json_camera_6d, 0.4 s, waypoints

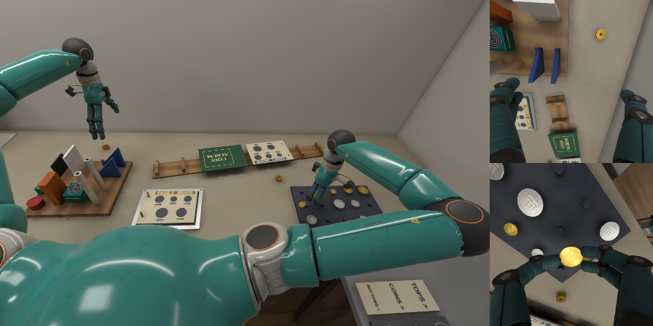R 246 116 763, -7 73 67, -60 51 -62, 26, tips 0 -23 130, 12 20 131, -12 20 130. L -485 -144 785, -6 73 68, -6 -68 73, 126, tips 0 83 140, 12 -82 142, -12 -82 142. Base. Camera 651, 6 -73 -68
{"right": {"position": [0.246, 0.116, 0.763], "rotation": [0.794, 0.452, -0.406, -0.603, 0.506, -0.617], "gripper": 0.026, "thumb": [0.000, -0.023, 0.130], "index": [0.012, 0.020, 0.131], "middle": [-0.012, 0.020, 0.130]}, "left": {"position": [-0.485, -0.144, 0.785], "rotation": [-0.996, -0.002, -0.085, -0.061, -0.684, 0.727], "gripper": 0.126, "thumb": [0.000, 0.083, 0.140], "index": [0.012, -0.082, 0.142], "middle": [-0.012, -0.082, 0.142]}, "base": [0.000, 0.000, 0.000]}

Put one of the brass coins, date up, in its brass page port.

{"right": {"position": [0.093, 0.095, 0.772], "rotation": [0.843, 0.405, -0.353, -0.533, 0.547, -0.646], "gripper": 0.011, "thumb": [0.000, -0.017, 0.127], "index": [0.012, 0.016, 0.129], "middle": [-0.012, 0.017, 0.129]}, "left": {"position": [-0.486, -0.144, 0.786], "rotation": [-0.996, -0.002, -0.085, -0.061, -0.684, 0.727], "gripper": 0.126, "thumb": [0.000, 0.083, 0.140], "index": [0.012, -0.082, 0.142], "middle": [-0.012, -0.081, 0.142]}, "base": [0.000, 0.000, 0.000]}
